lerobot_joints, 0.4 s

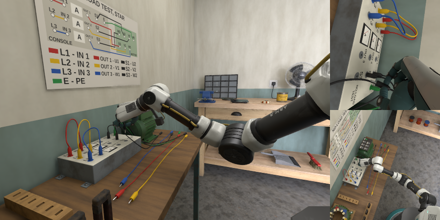R joints 37 38 92 34 -64 -58, 639 -493 124, 50 -56 -66, 74 67 0, 0, tips 19 36 106, 18 56 108, 7 45 62, -10 44 55, -22 42 51. Torso joints 246. Base. Camera 291 123 306, 25 -95 -17, -97 -25 -2
{"j1.pos": 37.3, "j2.pos": 38.0, "j3.pos": 92.5, "j4.pos": 34.0, "j5.pos": -63.8, "j6.pos": -57.9, "grip.pos": 0, "thumb_x.pos": 19.3, "thumb_y.pos": 35.9, "thumb_z.pos": 105.7, "index_x.pos": 18.5, "index_y.pos": 56.2, "index_z.pos": 107.9, "middle_x.pos": 6.5, "middle_y.pos": 44.9, "middle_z.pos": 62.2, "ring_x.pos": -10.2, "ring_y.pos": 43.6, "ring_z.pos": 55.3, "little_x.pos": -22.0, "little_y.pos": 41.8, "little_z.pos": 50.6, "t1.pos": 245.7, "forward.pos": 0.0, "left.pos": 0.0, "turn_left.pos": 0.0}

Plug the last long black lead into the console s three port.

{"j1.pos": 37.3, "j2.pos": 37.6, "j3.pos": 91.8, "j4.pos": 33.8, "j5.pos": -63.3, "j6.pos": -58.3, "grip.pos": 0, "thumb_x.pos": 19.9, "thumb_y.pos": 43.1, "thumb_z.pos": 101.6, "index_x.pos": 20.5, "index_y.pos": 48.2, "index_z.pos": 102.9, "middle_x.pos": 6.5, "middle_y.pos": 44.9, "middle_z.pos": 62.1, "ring_x.pos": -10.5, "ring_y.pos": 43.3, "ring_z.pos": 55.5, "little_x.pos": -21.3, "little_y.pos": 41.0, "little_z.pos": 51.0, "t1.pos": 245.7, "forward.pos": -0.1, "left.pos": 0.0, "turn_left.pos": 0.0}
